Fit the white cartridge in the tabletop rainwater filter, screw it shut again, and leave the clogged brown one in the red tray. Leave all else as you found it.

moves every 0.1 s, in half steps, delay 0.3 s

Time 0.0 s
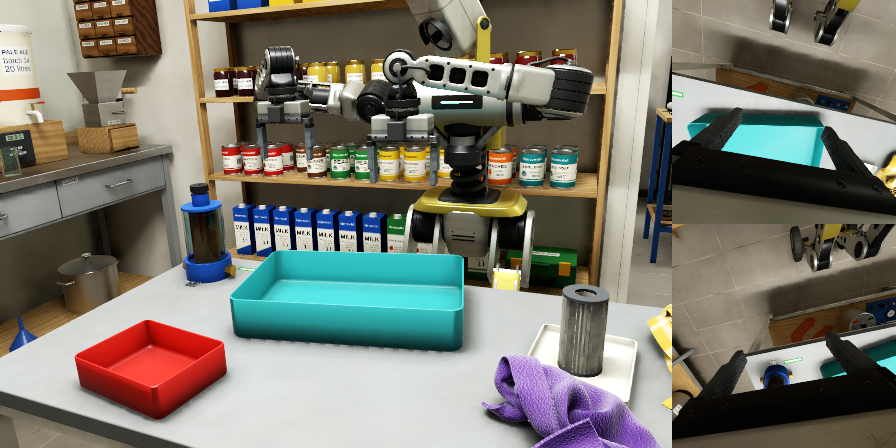C516 R469553567500600500592500460110e454519634 L531559513500600500592500460110e600518498

hold
L503500497498516500500
L504498491494540500500
L509494480485564500500
L517492467475582500500
L524490454466592496500
L526486445459594492500e541474492
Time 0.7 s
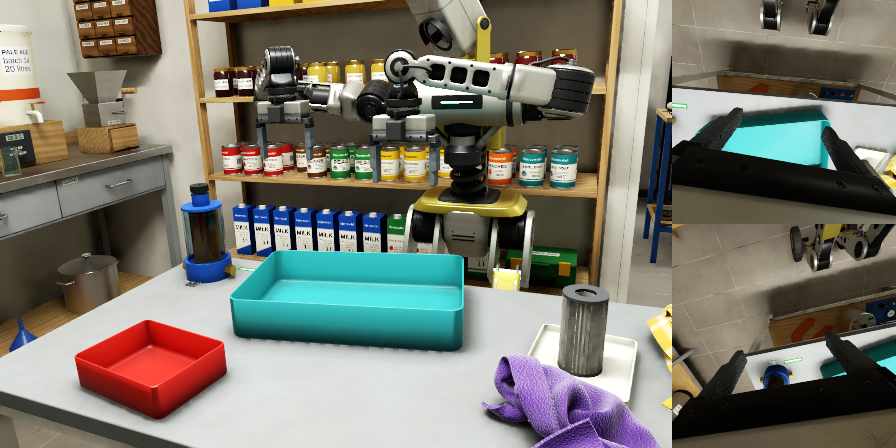C516 R469553567500600500592500460110e454519634 L532559511499600496582498443110e601518498

L530482439453592484500e545464495
L530480438450590479500
L532480440448586470500
L532480440445582463500
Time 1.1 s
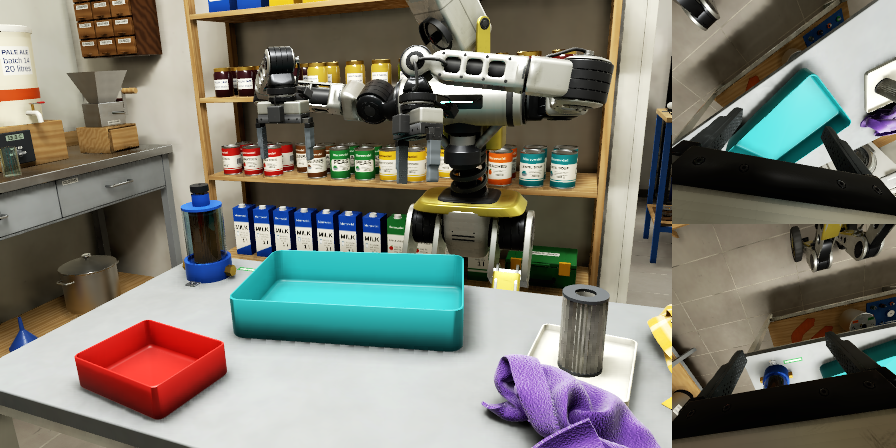C516 R469553567500600500592500460110e454518634 L537556501493596472527474407110e608514496

L532478440445578457500
L530478439442572450500
L531478442442566444500e539464508
L531478444441562440500e536462511
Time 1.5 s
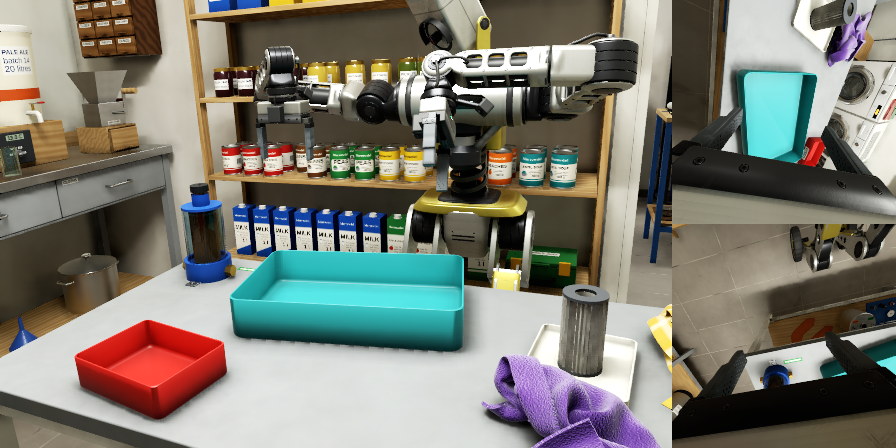C516 R469553567500600500592500460110e454519634 L544552487486580442461442429110e618508495

L530478448444556434500e530464514
L525482457450550430500e521464516
L516486469459542434500
L511490480469532443500
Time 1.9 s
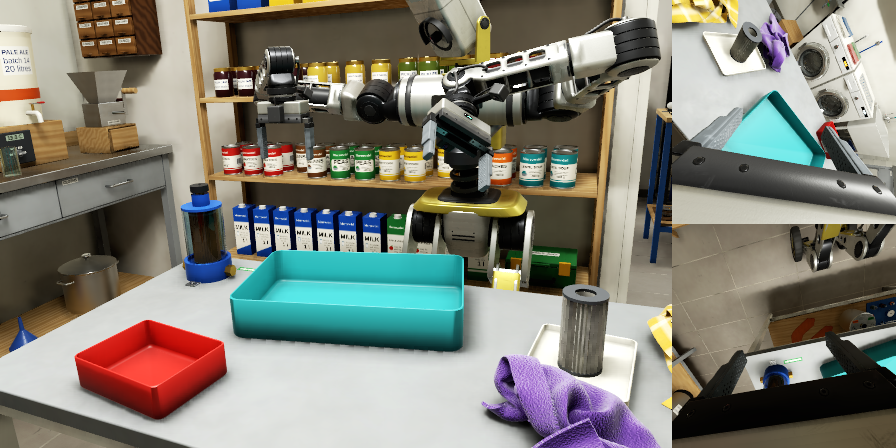C516 R469553567500600500592500460110e454518634 L551547475481556419414451487110e627501497

L507494489481520462500
L503498497492508483500
hold
hold
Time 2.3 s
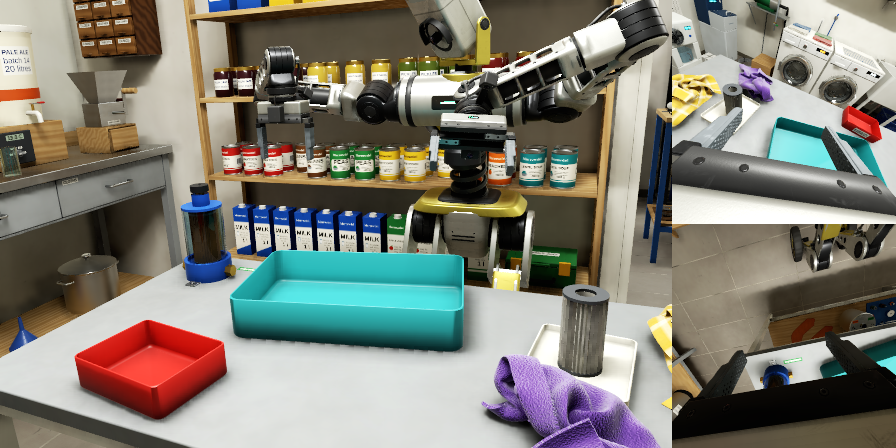C516 R469553567500600500592500460110e454519634 L554544469479541411402496522110e630494500

R506498491500530500500 L508500492502506500500
R516498479500562500493e497478481 L520500478502516499500
R531496458500588500500e495458462 L538500456500528498500
R541496442500606500494 L552500441502536500500
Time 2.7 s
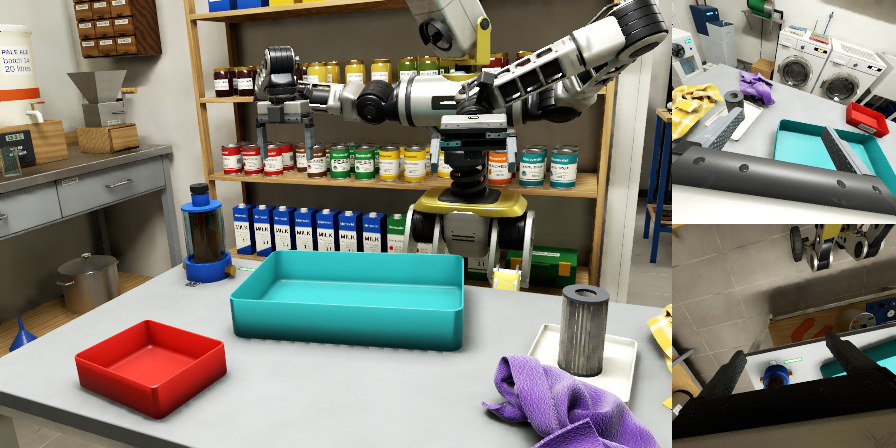C516 R469553566500600500591500458110e454519634 L554544468478541411403500524110e630493500

R548494432500614500500 L562500433503542503500
R554494427500614500495e513424423 L565500432501544502500e640562544
R554496425498612500500e521424419 L564500436499544504500e612570547
R552496426498612500494e528432421 L560500443499542504500e580554543
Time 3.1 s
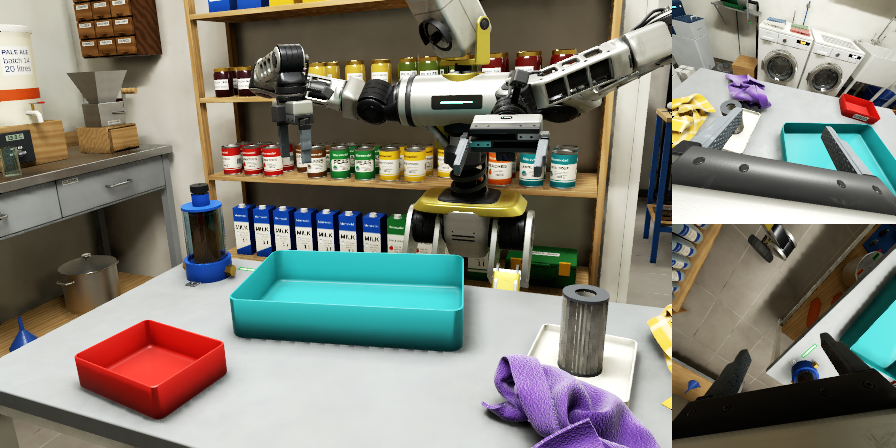C516 R476553557500600500542501409097e453509626 L563544458459542419411500545110e650497503

R552494426498612500500e527454418 L544496455497532503500e544528530
R552494426498614500494 L526494470493522502500e519508515
R552496424498614500500 L512496485e507500506
R554494425500614500494 L505496495498504500500e503500503
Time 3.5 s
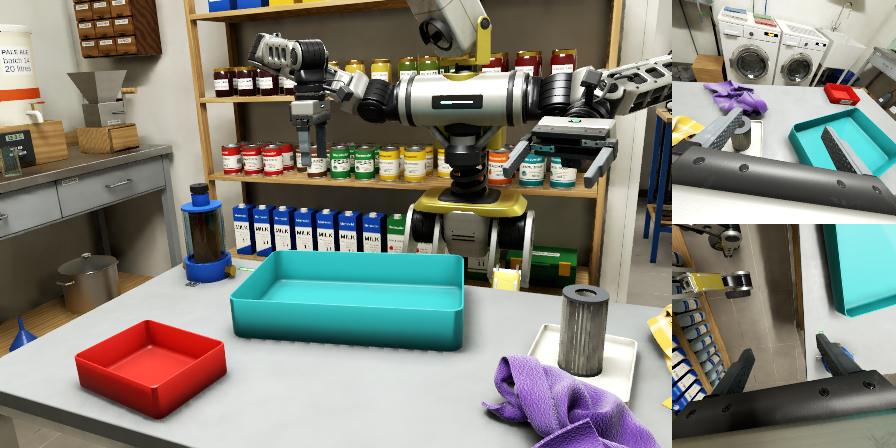C516 R488552541499600501460500408086e458493608 L577544445436541435429498570110e674510512

R554494425500614500500e553470421
R552494424498616500496e548486423
R552496424498616500500
R554496425498614500500
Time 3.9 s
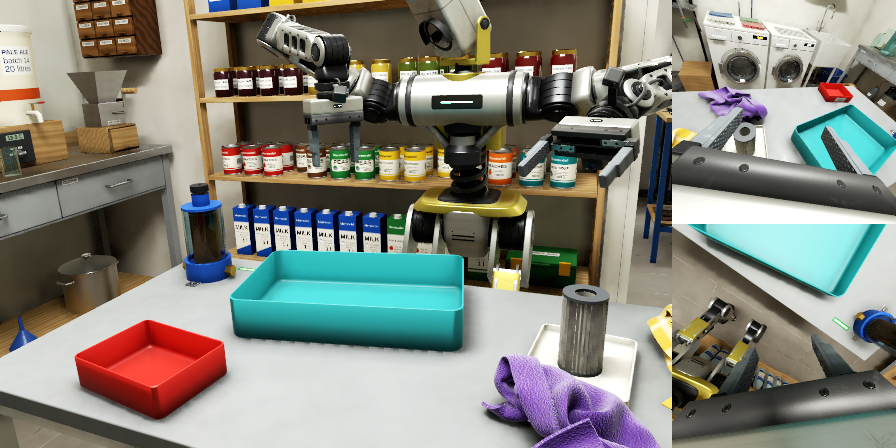C516 R500550524500600501405500470074e467484590 L579544442431539439434500575110e677511514

R554494425500614502500
R554494425500614500500e569500433
R554496425498614500500e568510437
R552496424498614500500e567520439
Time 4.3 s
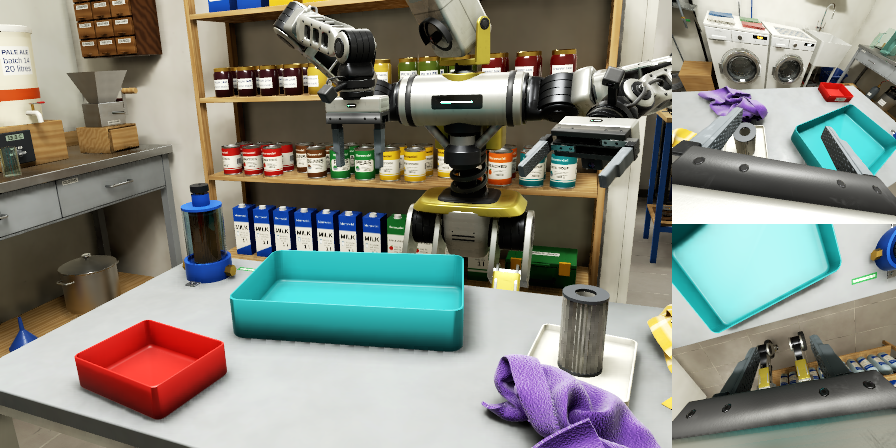C516 R512549508500600500415500553070e480480574 L579544442431539439434500575110e677511514

R551494428500614500500e568524443
R547496436500612500500e563530448
R533498453500598502500e549524463
R520498470500578500500
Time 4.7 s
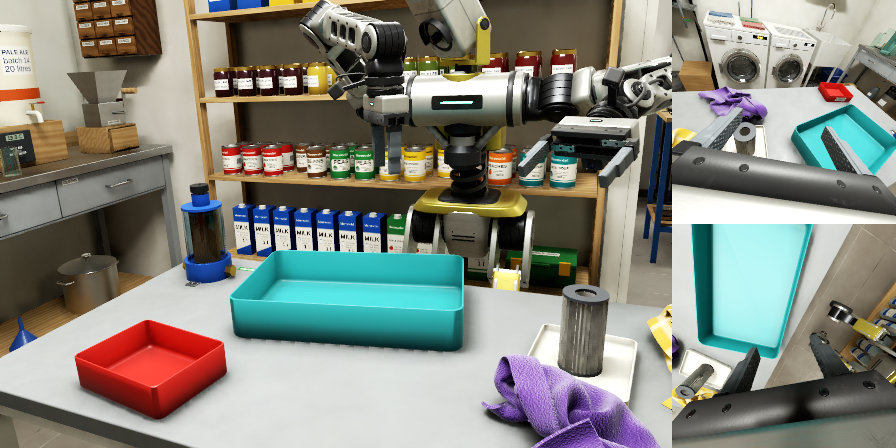C516 R523548491500600500485500599070e495482559 L579544442431539439434500575110e677511514

R510498486498546500500
hold
R500500500500502500500
hold
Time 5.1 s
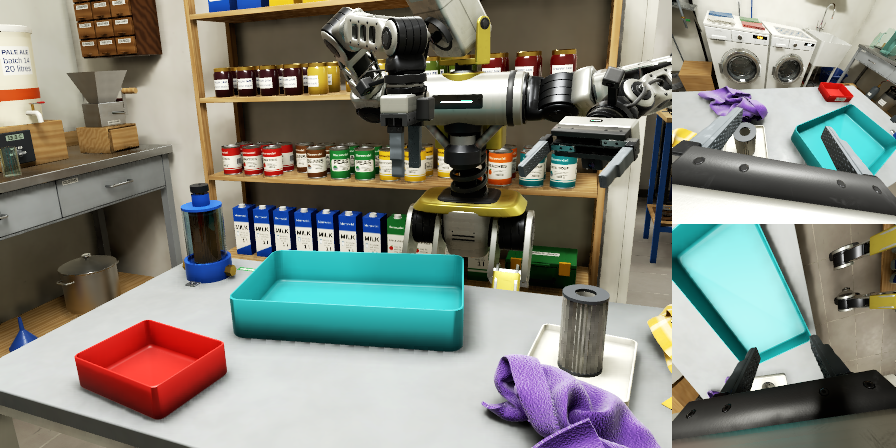C516 R530548482500600500549499587070e507487551 L579544442431539439434500575110e677510514

R500500500
hold
B500500497
B500500490
B500500481
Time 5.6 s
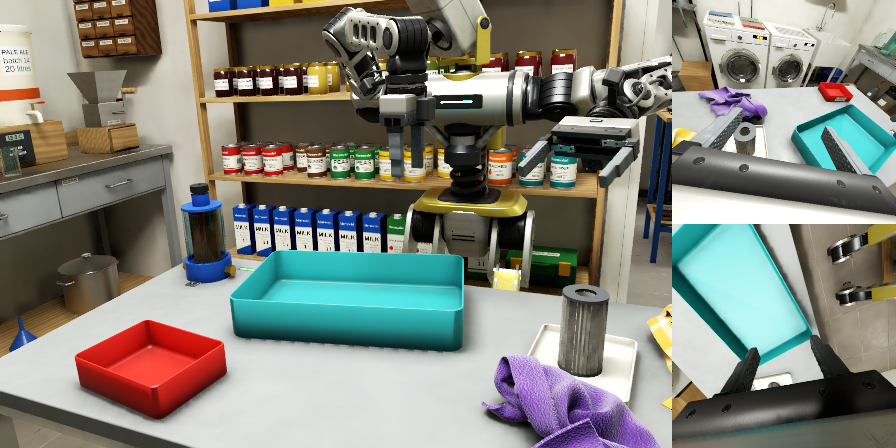C516 R530548482500600500552500586070e507487550 L579544442431539439434500575110e677511514

B500500473
L498500501 B500500466
R498500501 B500500459
L498502500 B500500452
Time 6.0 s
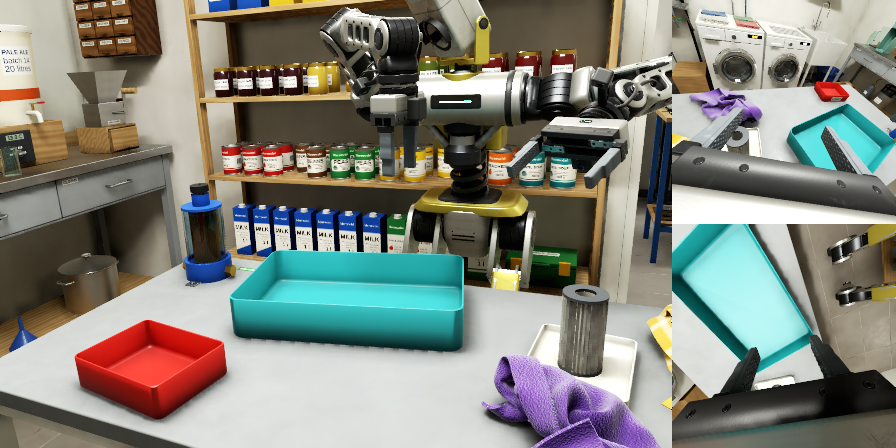C516 R525547484500600500555500584070e506487552 L573544442428539442437500578110e674511512

L498500500 B500500446
B500500440
R500500500500502500500 B500500435
L500500502 B500500430
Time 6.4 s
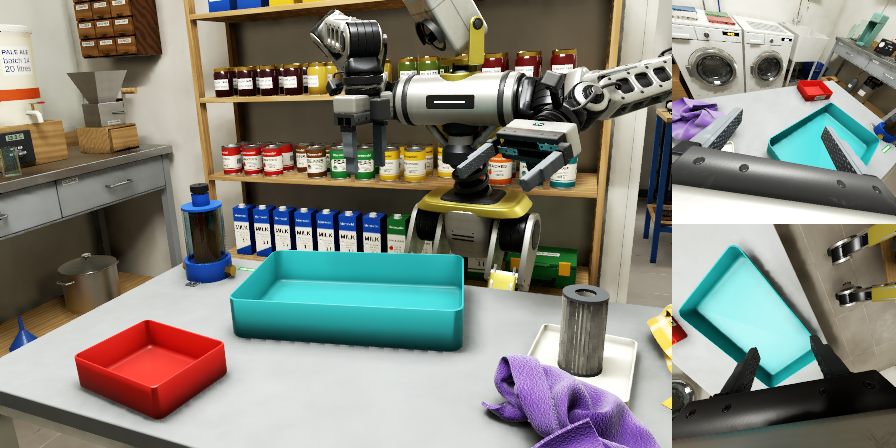C516 R510547493500600500566500576070e500487562 L552544445421539452448500585110e663511501

B500500426
B500500423
R500500502 L498500500 B500500420
B500500418
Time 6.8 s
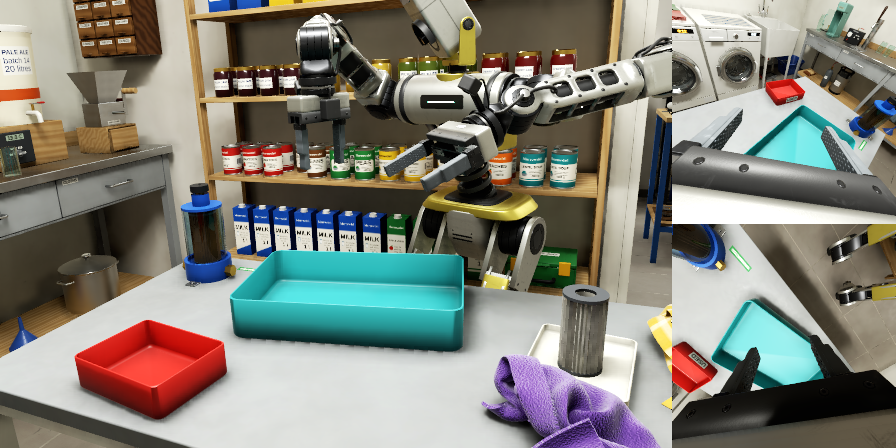C516 R490547509500600500580500560070e494487578 L521544454413539469466500594110e641511487

B500500417
B500500418
B500500418
B500500419
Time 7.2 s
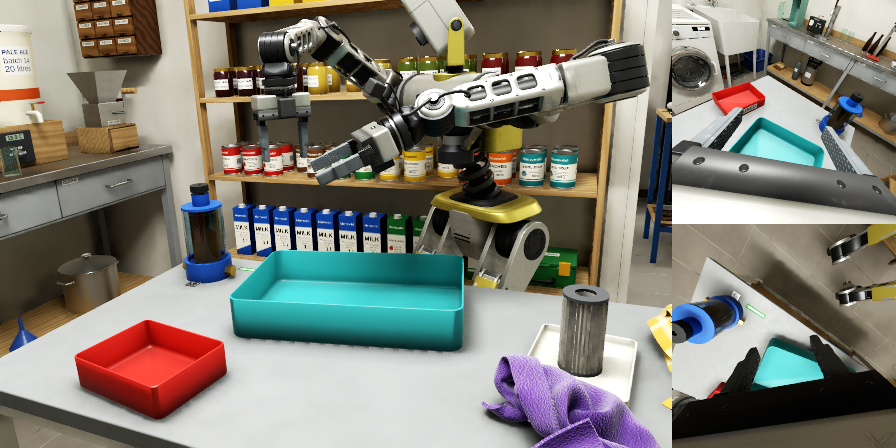C516 R470548534500600500592500539070e491487600 L486544473408539491490500600110e612510475

B500500421
B500500425
B500500428
B500500432
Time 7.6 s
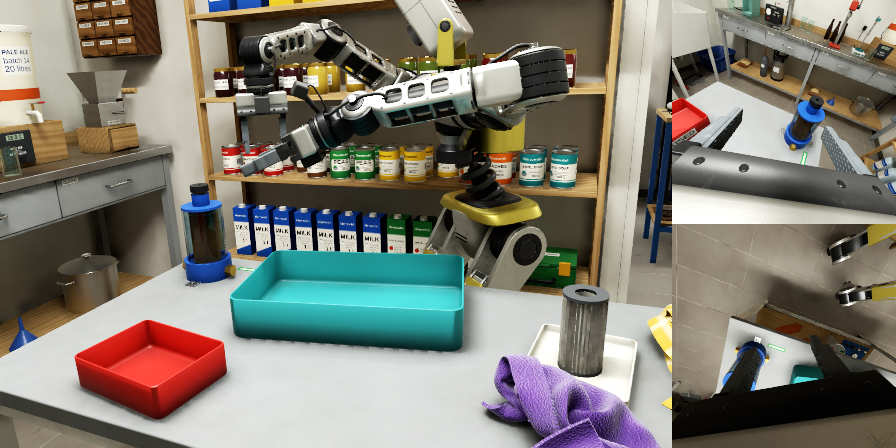C516 R457548564500600500599500515070e494487622 L458544500409539514515500599110e580510471

B500500437
L502500499 B500500443
B500500449
R499500498 B500500456
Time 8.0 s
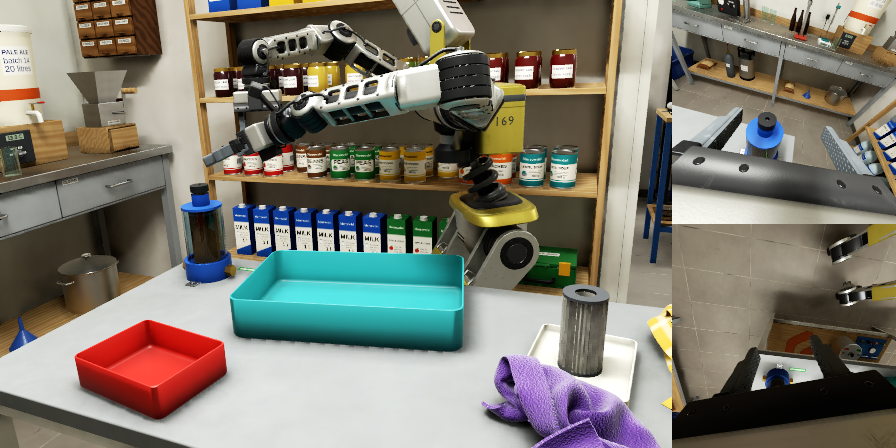C516 R452548591500600500600500493070e501487641 L439544529414539533536500593110e551510475

B500500463
R500500498 L500500498 B500500470
B500500477
B500500485
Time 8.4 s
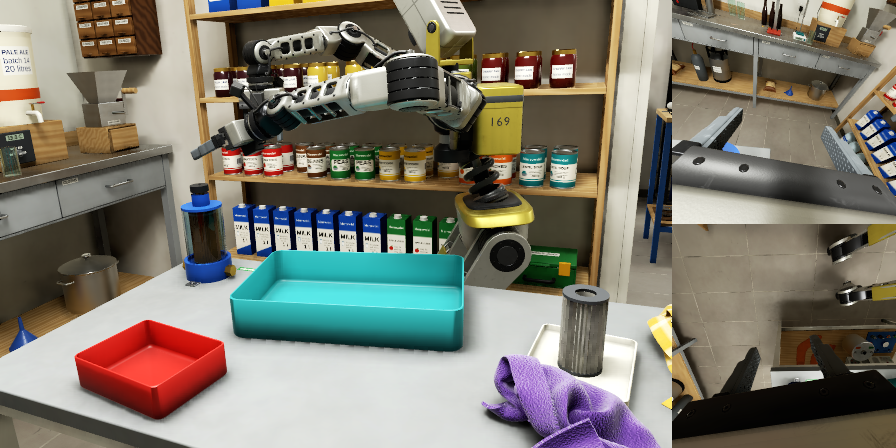C516 R452547610500600500598500479070e508487653 L430544550420539545549500587110e532511481

R500500498500498500500 L501500496
B503500504
B508500516
B515500530
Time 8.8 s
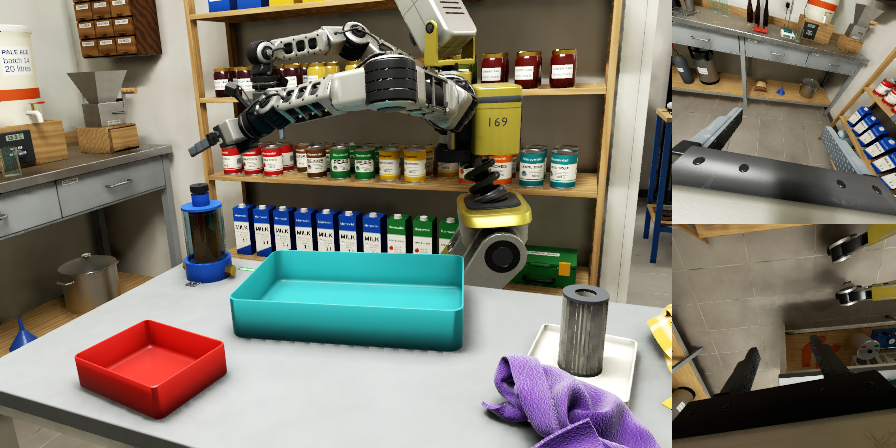C516 R452547618500600500596500473070e512487658 L427544559423539550555500584110e523511485

R499502498 B521501542
L499502498 B526501553
R499500498 B531502562
R499500498 L500500498500498500500 B534502569
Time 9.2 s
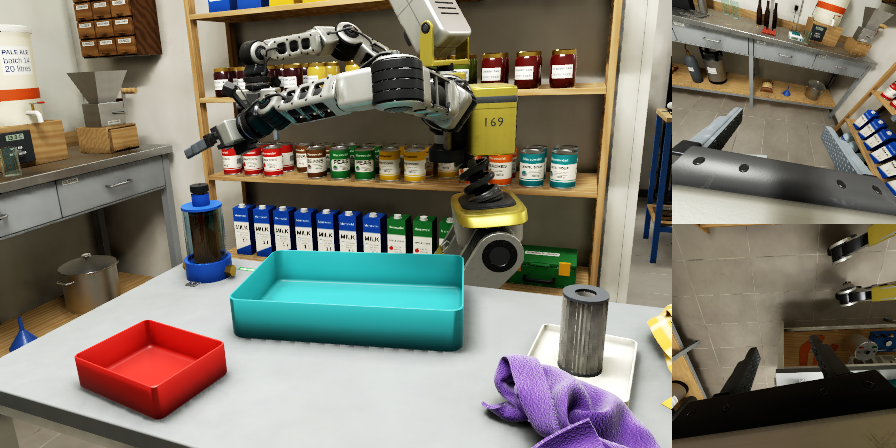C516 R447547610500600500598500480070e506487655 L426544550420539545549500587110e526511482

L500500498 B536503573
B537503575
B537502574
B535502571
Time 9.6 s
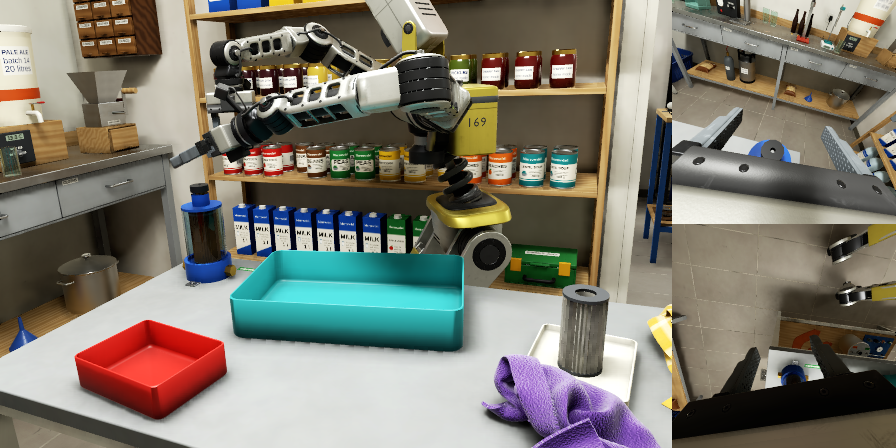C516 R434548584500600500600500499070e485487641 L425544521412539528531500595110e535511475

B532502565
B528502557
B523501547
L500498502 B518501536
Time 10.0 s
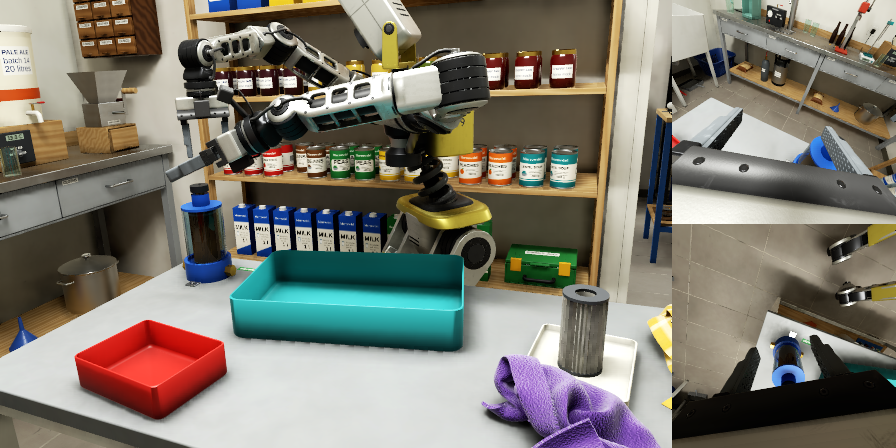C516 R426548553500600500598500521070e462487619 L431544489408539508509500600110e549511468

B512500523
R500498502 L498500501 B505500510
R499498504 L497500503500502500500
hold
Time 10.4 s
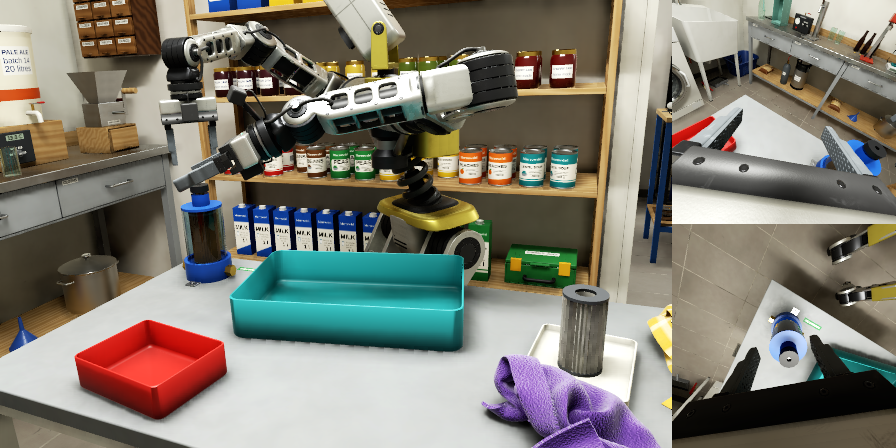C516 R424548533500600500594500534070e450487601 L437544471408539496496500600110e558511466

hold
R500502500
hold
hold
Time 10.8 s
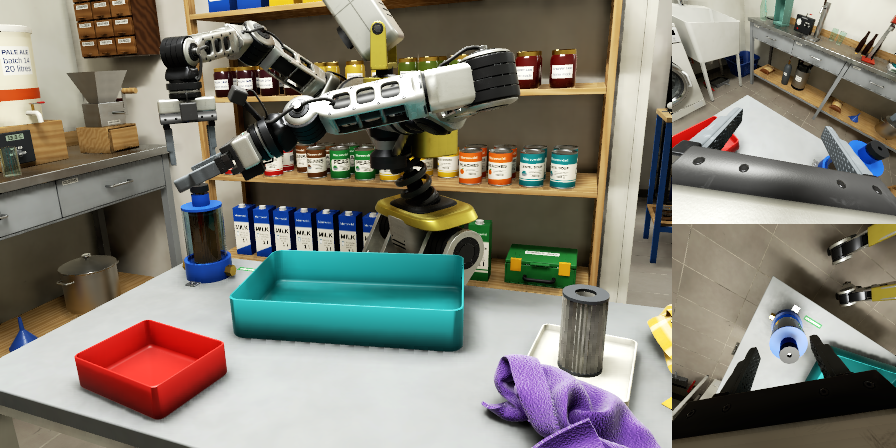C516 R424547532500600500594500534070e449487600 L437544470408539496496500600110e559511466

hold
R504508491500500500494
R508516477500498500486
R514528462
R516536454500498500500e506540460
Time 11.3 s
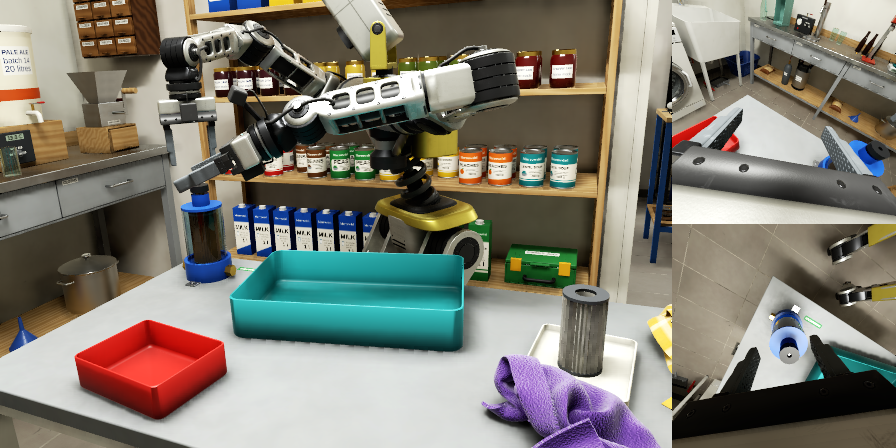C516 R424547532500600500594500534070e449487600 L437544470408539496496500600110e559511466

R513540466e499538471
R506538483e495526486
R501532494
R500528500
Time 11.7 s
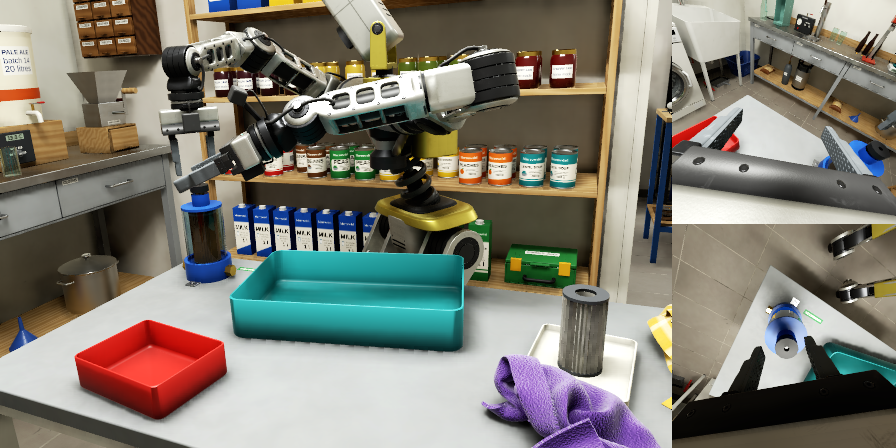C516 R427553525501600500593500536056e450493593 L437544470408539496496500600110e559511466

R500516500
R500504500500500500460
R500500500500498500460
R500500500500498500460
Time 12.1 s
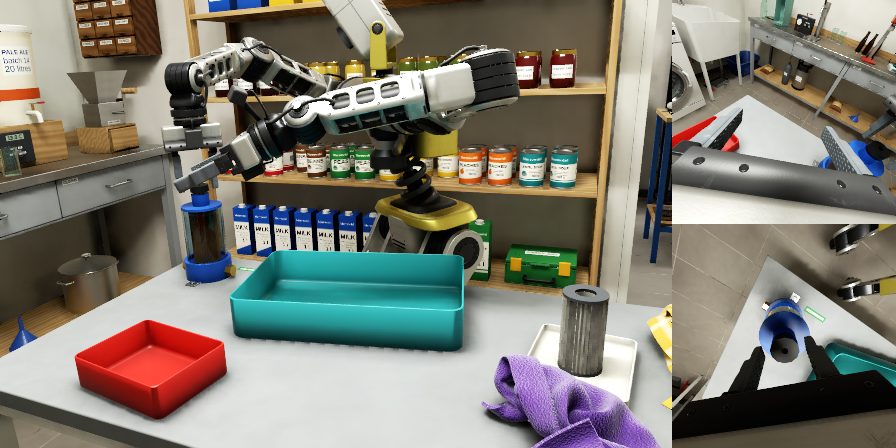C516 R427560523500600500593500536056e449497591 L437544470408539496496500600110e559511466

R498500500500500502490
R498500500500500502490
R498500500500500502490
hold
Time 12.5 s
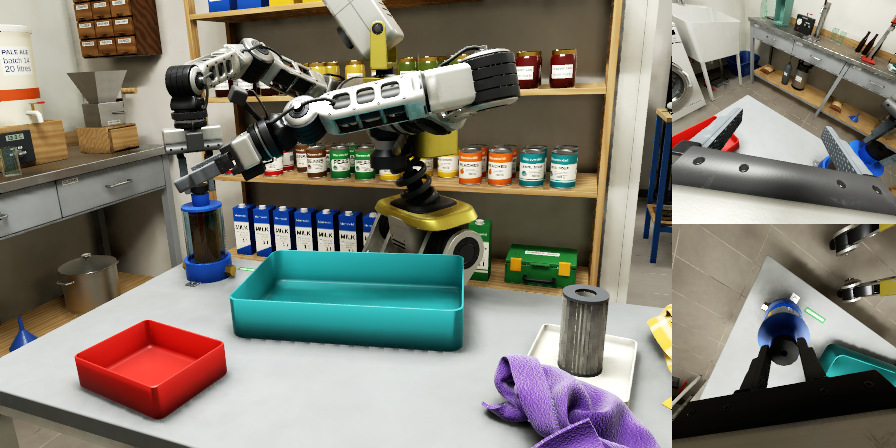C516 R428561523501600500593499537037e449497591 L437544470408539496496500600110e559511466

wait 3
R498500500500482502500
R498500500500458502500
R498500500500426502500
R498500500500400502500
R498500500498388500500
R498500500498386500500
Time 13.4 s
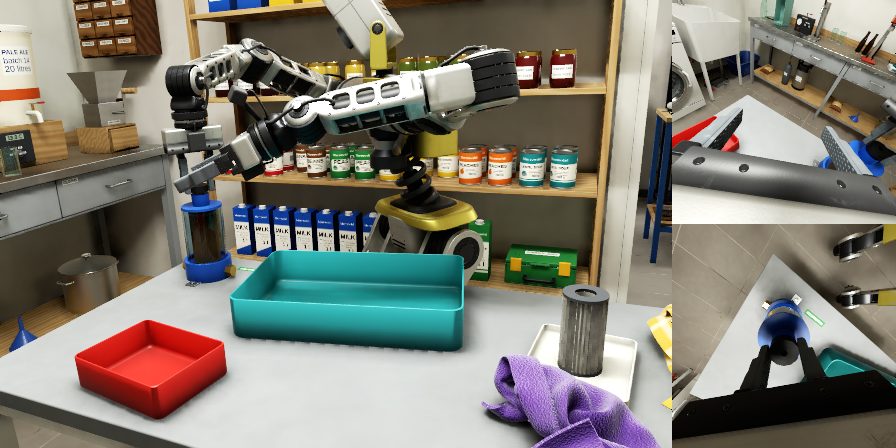C516 R428561523501600500587499550037e449498591 L437544470408539496496500600110e559511466

R498500500498388500500
R498500500498388500500
R498500500498386500500
R498500500498386500500
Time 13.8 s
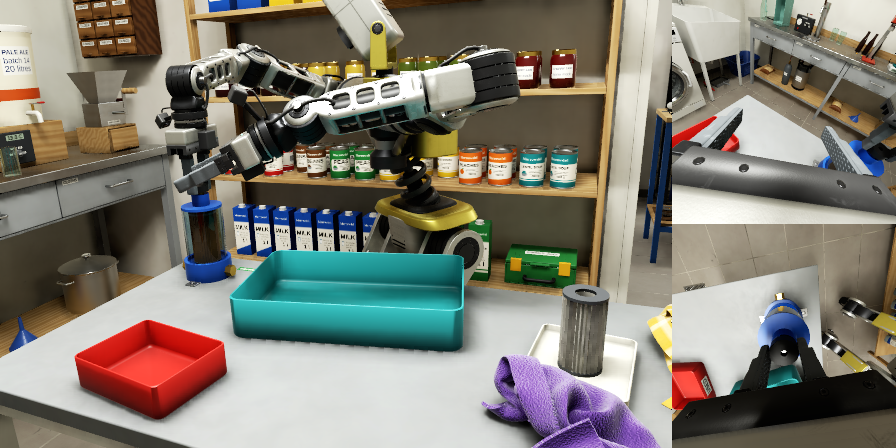C516 R428561523500600501525499597037e447500592 L437544470408539496496500600110e559511466

R498500500498388500500
R498500500498388500500
R498500500498386500500e495504503
R498500500499386498500
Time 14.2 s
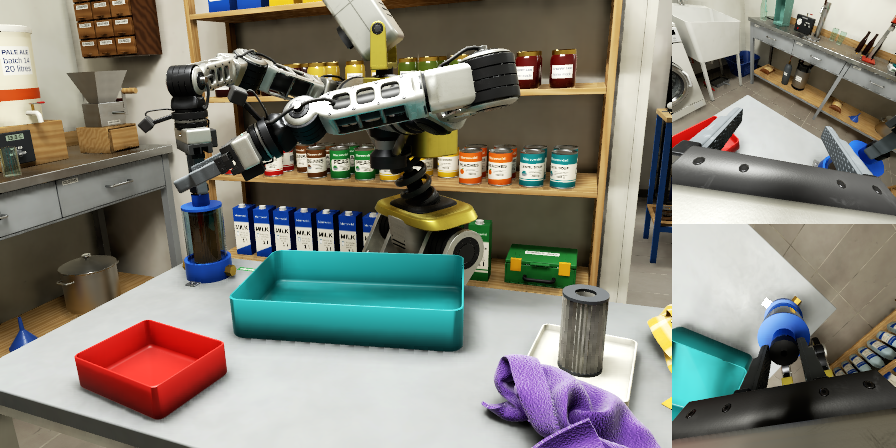C516 R428561523500600501444499583037e445503593 L437544470408539496496500600110e559511466

R498500500499386498500
R498500500499388498500
R498500500499388498500
R498500500500386498500
